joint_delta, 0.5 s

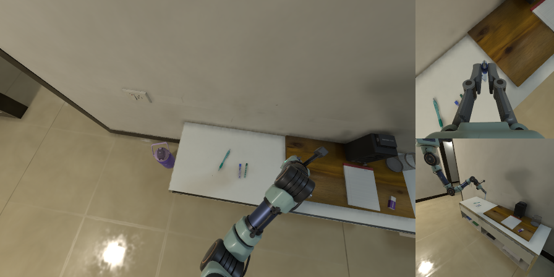R joints 32 12 109 -6 -80 7, 449 -301 264, 51 -42 -75, -64 -76 0, 10. Torso joints 47. Base. Camera 255 10 865, 36 6 -93, 16 -99 0

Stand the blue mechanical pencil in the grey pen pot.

R499499501500499501490 B517353501
